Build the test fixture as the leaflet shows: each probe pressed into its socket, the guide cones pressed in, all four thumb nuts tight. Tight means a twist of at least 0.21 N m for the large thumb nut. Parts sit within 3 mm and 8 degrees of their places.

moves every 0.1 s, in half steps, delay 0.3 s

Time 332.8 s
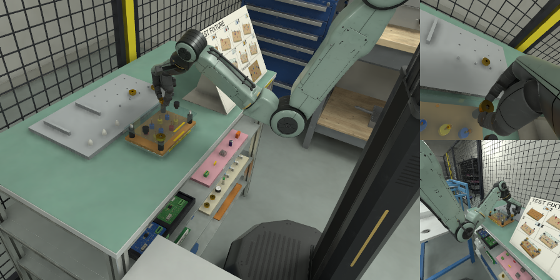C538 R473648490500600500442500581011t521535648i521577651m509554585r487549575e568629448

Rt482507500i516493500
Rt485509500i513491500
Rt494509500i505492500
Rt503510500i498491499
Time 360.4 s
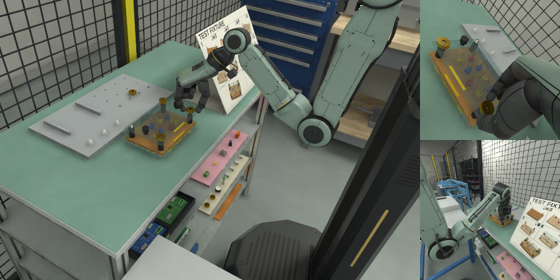C538 R496647477500600500400500501017t520531648i522580650m508554584r487551574e590633444

Rt502509500i498491499
Rt507510499i494491498
Rt509507500
Rt509505499i496495498
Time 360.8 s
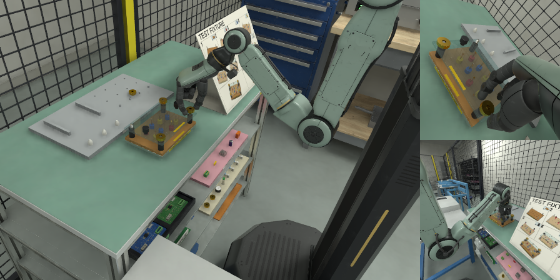C538 R496647477500600500400500501005t502539648i539571650m508554584r487551574e590633444

Ri495496498
Rt510505499i494496498
Rt511505498i494496497
Rt512506498i493495497
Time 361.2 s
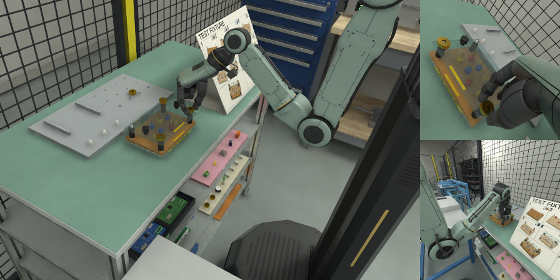C538 R496647477500600500400500501001t504541649i535568650m508554584r487551574e590633444

Rt512506497i493494497
Rt511507498i493493498
Rt510509498
Rt505500500i497501500
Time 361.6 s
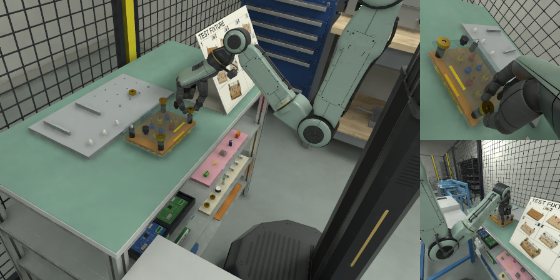C538 R496647477500600500400500501007t511537648i529573650m508554584r487551574e590633444

Rt503497500i499503500
Rt501496500i499504500
Rt498497500i502503500
Rt490499500i508501500
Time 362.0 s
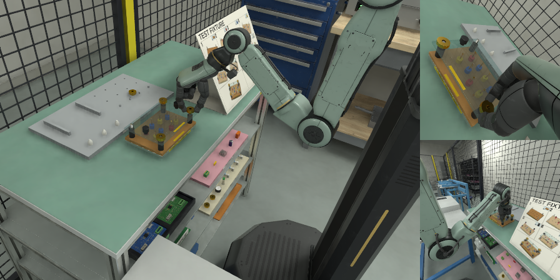C538 R496647477500600500400500501011t519535649i521576650m508554584r487551574e590633444

Rt484504500i515496500
Rt483509499i515492499
Rt490510499i509491499
Rt499509500i501491499
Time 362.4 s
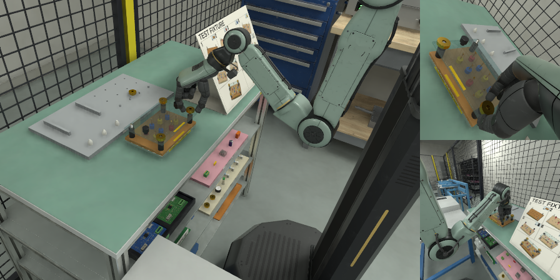C538 R496647477500600500400500501017t517531649i524580650m508554584r487551574e590633444

Rt506509500i496491499
Rt508509499i494491498
Rt508505500i496495499
Rt509504499i496495498
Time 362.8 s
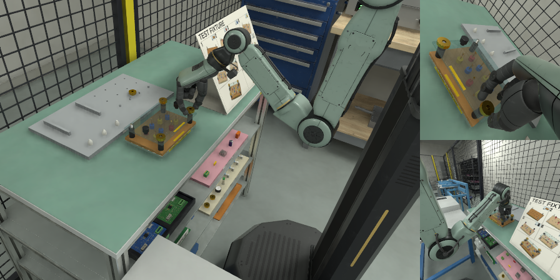C538 R496647477500600500400500501002t502541648i538570649m508554584r487551574e590633444

Rt509503499i495496498
Rt511504499i494496498
Rt512504498i493496497
Rt513505498i493495497
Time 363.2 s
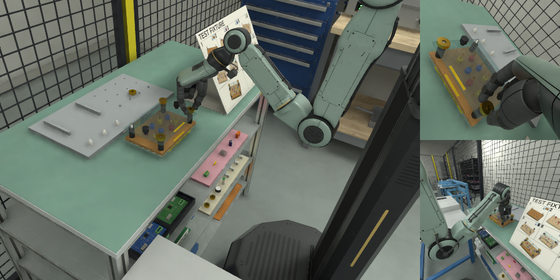C538 R496647477500600500400500501000t505542648i535569650m508554584r487551574e590633444

Rt513507498i493494497
Rt511508498i494493498
Rt509509498
Rt504499500i498501500
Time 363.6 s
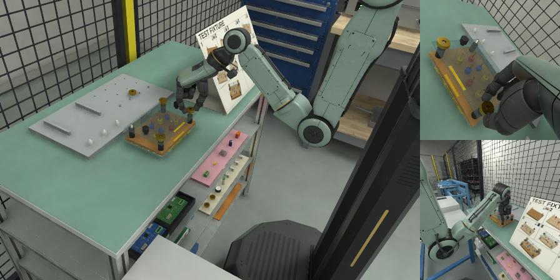C538 R496647477500600500400500500009t512537648i528574650m508554584r487551574e590633444

Rt502496500i499504500
Rt500496499i500504499
Rt494498499i506502499
Rt486502500i513498500
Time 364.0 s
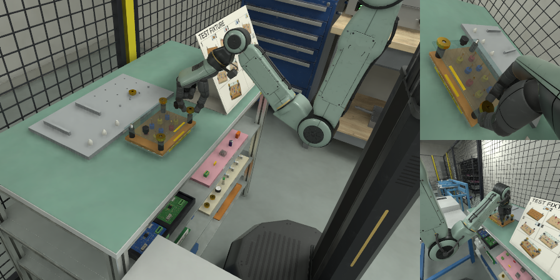C538 R496647477500600500400500500011t520535649i521577650m508554584r487551574e590633444

Rt482507500i516493500
Rt487509500i512491500
Rt495509500i504491500
Rt503509500i497491499
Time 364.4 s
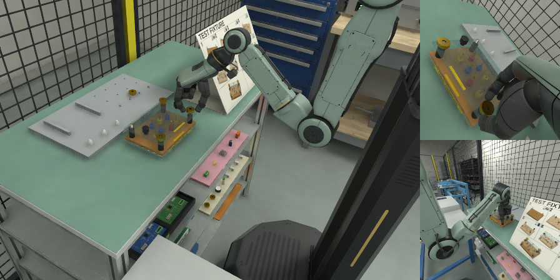C538 R496647477500600500400500501016t514532648i527580650m508554584r487551574e590633444

Rt507510500i494490498
Rt509506500i496494498
Ri496495498
Rt509504499i495495498
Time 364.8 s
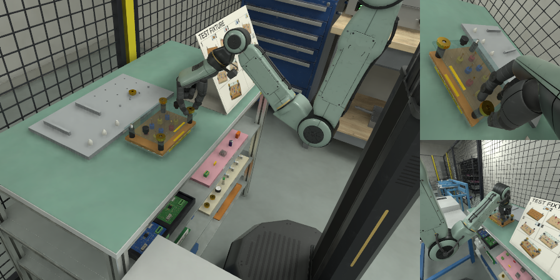C538 R496647477500600500400500501000t502542648i537569650m508554584r487551574e590633444

Rt511504499i494496498
Rt512504498i493496497
Rt513505498i492495497
Rt513507497i493494497
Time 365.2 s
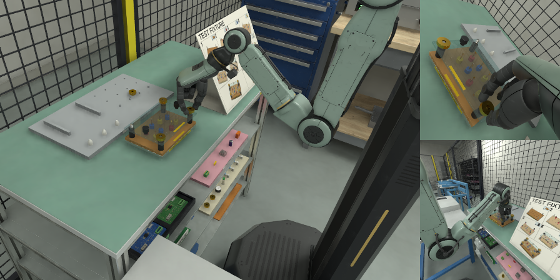C538 R496647477500600500400500501002t505541649i535570650m508554584r487551574e590633444

R500500500t512508497i494492497
hold
Rt504500500i497500500
Rt502497500i499503500
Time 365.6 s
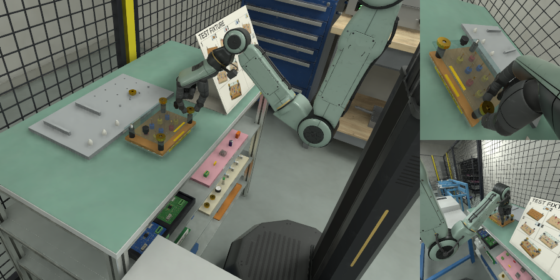C538 R496647477500600500400500500011t514535649i526575650m508554584r487551574e590633444

Rt501496500i499504500
Rt497498500i503503500
Rt489501500i510500500
Rt483506500i515495500
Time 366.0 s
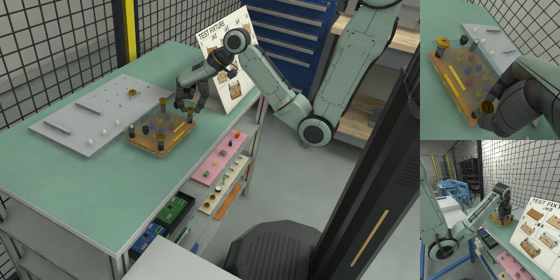C538 R496647477500600500400500501014t520533648i521577650m508554584r487551574e590633444

Rt484509500i515491500
Rt492509499i508491499
Rt501509499i500491498
Rt507509499i495491498
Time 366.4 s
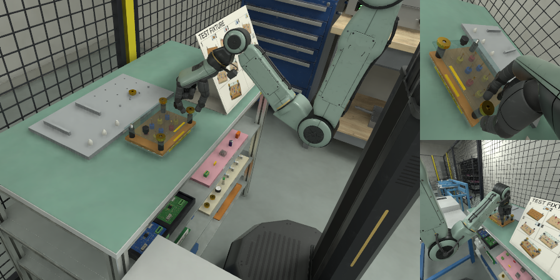C538 R496647477500600500400500501014t510533648i531578650m508554584r487551574e590633444

Rt508509499i494492498
Rt508505500i496495499
Rt509505500i496496499
Rt510504499i495497498
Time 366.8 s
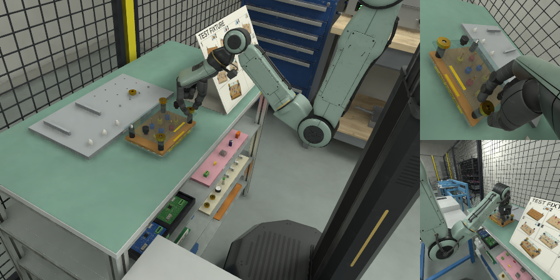C538 R496647477500600500400500501000t503542648i537567649m508554584r487551574e590633444

Rt511504499i493497498
Rt512505498i493496497
Rt512506498i493495498
Rt511507498i493494498
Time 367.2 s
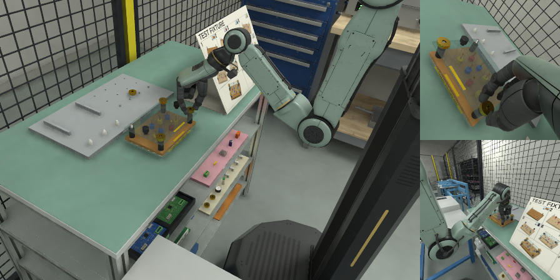C538 R496647477500600500400500501003t506540648i534569650m508554584r487551574e590633444

R500500500t511508498
hold
Rt504498500i499502500
Rt502496499i499505499
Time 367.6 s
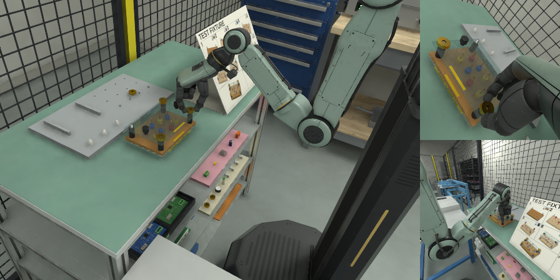C538 R496647477500600500400500500010t515536648i524575650m508554584r487551574e590633444

Rt499496499i500504499
Rt492498500i507502500
Rt485503500i514497500
Rt483508500i516492500
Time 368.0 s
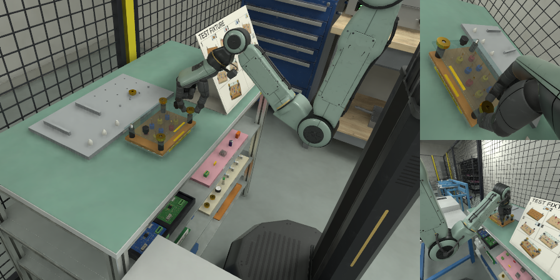C538 R496647477500600500400500501014t521533648i521578650m508554584r487551574e590633444

Rt488510500i510491500
Rt497509500i502492500
Rt505510499i496491498
Rt508509499i494491498
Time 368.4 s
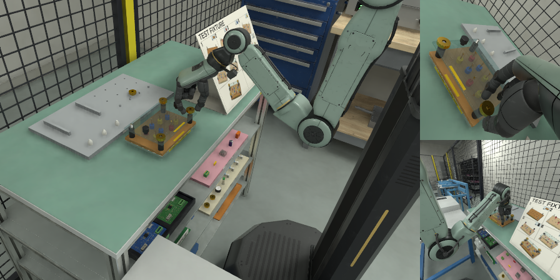C538 R496647477500600500400500501012t507534648i535576650m508554584r487551574e590633444

Rt508506500i496494499
Rt508505500
Rt509504499i495496497
Rt511504498i494496497
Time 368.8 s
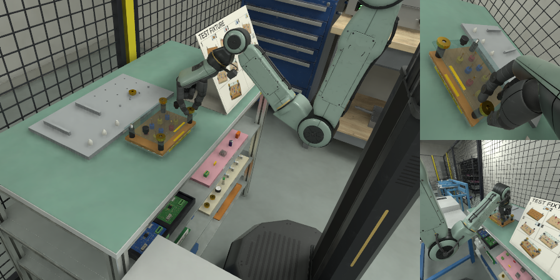C538 R496647477500600500400500501000t504542648i536568650m508554584r487551574e590633444

Rt513504498i493497497
Rt513505498i493495497
Rt513507498i493494498
Rt512508498i494493498
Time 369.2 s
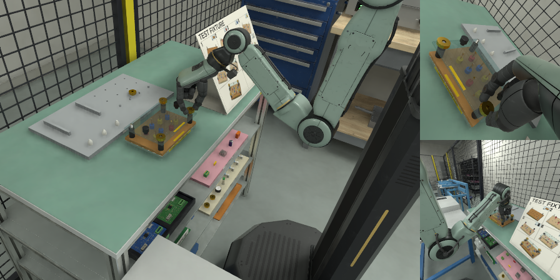C538 R496647477500600500400500501004t506540648i532571650m508554584r487551574e590633444

hold
Rt504500500i497501500
Rt502497500i499503500
Rt501496500i499504500
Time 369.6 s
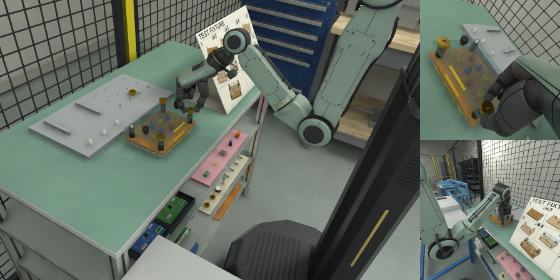C538 R496647477500600500400500500011t517535648i523576650m508554584r487551574e590633444

Rt495497499i504502499
Rt487501500i511499500
Rt483507500i516494500
Rt485509500i514491500
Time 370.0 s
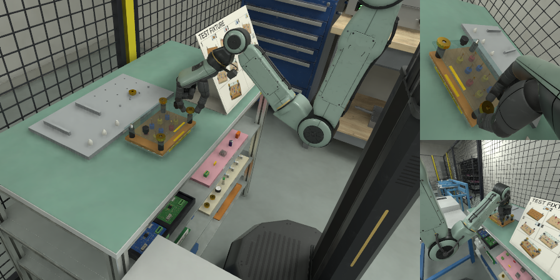C538 R496647477500600500400500501014t521533649i521578650m508554584r487551574e590633444

Rt493509499i506491499
Rt502509499i498491498
Rt507510499i494491498
Rt509507500
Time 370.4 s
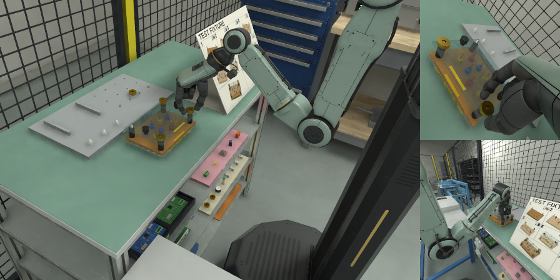C538 R496647477500600500400500501009t504537649i537574650m508554584r487551574e590633444

Rt509506500i496495499
Rt509505499i495495498
Rt510505499i494496498
R500502500t512505498i494496497
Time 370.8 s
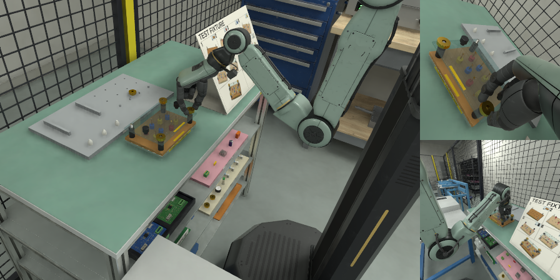C538 R496647477500600500400500501000t503542648i536568650m508554584r487551574e590633444

Rt513506498i493495497
Rt513507498i493494497
Rt512508498i493493498
Rt510509498
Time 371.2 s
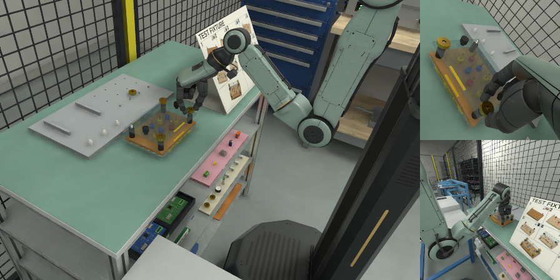C538 R496647477500600500400500500007t508538648i531572650m508554584r487551574e590633444

Rt505500500i497500500
Rt503497500i499503500
Rt502496499i499504499
Rt498497499i502503499
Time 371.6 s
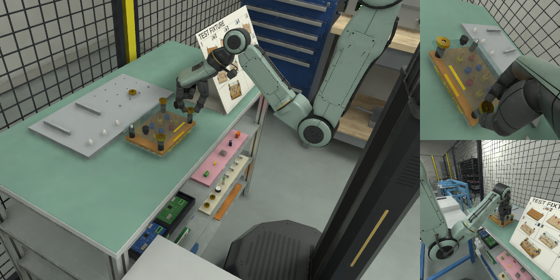C538 R496647477500600500400500501011t519535649i521576650m508554584r487551574e590633444

Rt490500500i508501500
Rt484504500i515496500
Rt483509500i515492500
Rt490509500i509491500
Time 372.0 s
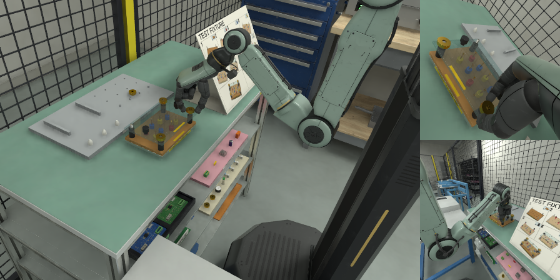C538 R496647477500600500400500501015t521532648i520579650m508554584r487551574e590633444

Rt499509500i501491500
Rt506509499i496491498
Rt508509499i494491498
Rt508505500i496495499
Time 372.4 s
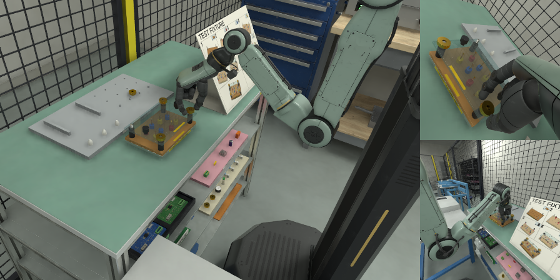C538 R496647477500600500400500501006t502538648i538573650m508554584r487551574e590633444

Rt508504500
Rt509504499i495496497
Rt511504498i494497497
Rt512504498i493497497
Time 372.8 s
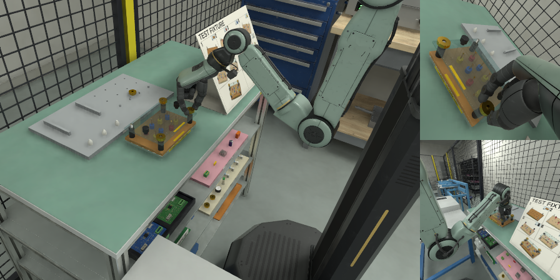C538 R496647477500600500400500501000t504542648i535568650m508554584r487551574e590633444

Rt513505498i493496498
Rt512507498i493494498
Rt511508498i494493498
Rt509509498
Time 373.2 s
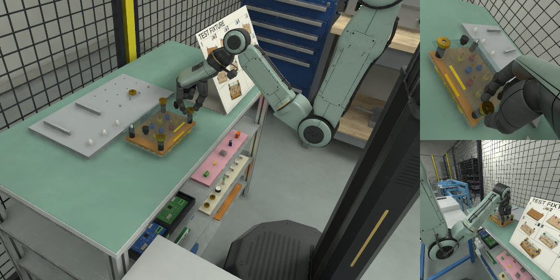C538 R496647477500600500400500501006t509538648i530572650m508554584r487551574e590633444

Rt504499500i498502500
Rt502496500i499504500
Rt500496500i500504500
Rt494498500i506502500
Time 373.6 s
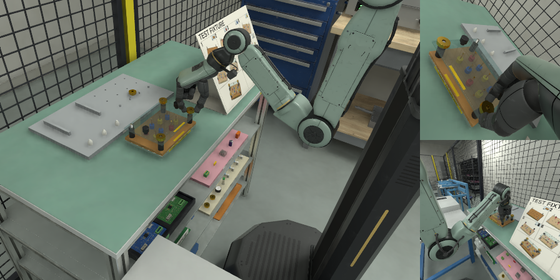C538 R496647477500600500400500501011t519535649i521576650m508554584r487551574e590633444

Rt487502500i513498500
Rt483507499i516493499
Rt487509499i512491499
Rt495509499i504491499
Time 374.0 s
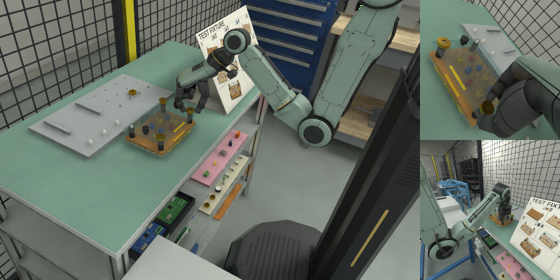C538 R496647477500600500400500501017t519531649i522580650m508554584r487551574e590633444

Rt503509500i497491499
Rt507509500i494491498
Rt508506500
Rt508505500i496495499
